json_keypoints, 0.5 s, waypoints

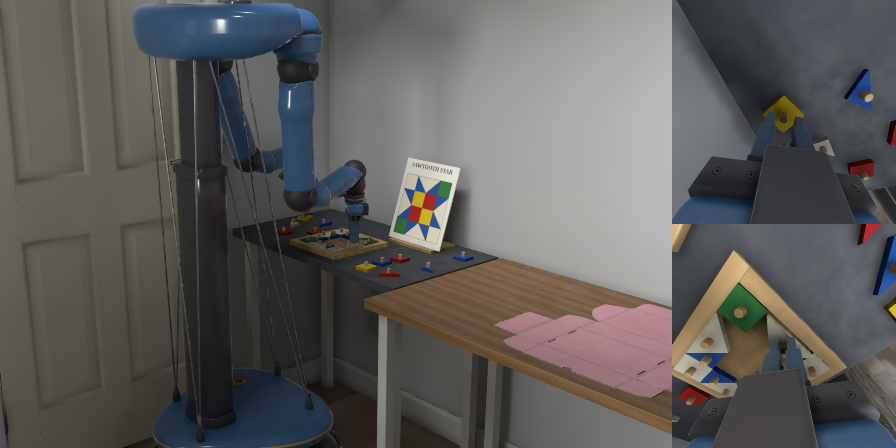R 387 -107 48, 0 0 -100, -56 -83 0, 11. L 525 329 43, 0 0 -100, -50 -87 0, 26. Base. Camera -1365 -2098 810, 62 74 -26, 77 -64 0
{"right": {"points": [387.2, -107.5, 168.0, 396.1, -94.8, 48.0, 378.8, -120.1, 48.0]}, "left": {"points": [525.0, 329.6, 162.9, 513.7, 309.4, 42.9, 536.5, 348.9, 42.8]}, "base": [0.0, 0.0, 0.000]}

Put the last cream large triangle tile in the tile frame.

{"right": {"points": [387.1, -109.8, 158.1, 393.2, -101.5, 38.1, 381.9, -118.0, 38.1]}, "left": {"points": [525.1, 329.6, 145.9, 513.9, 309.3, 25.9, 536.7, 348.9, 25.8]}, "base": [0.0, 0.1, 0.000]}
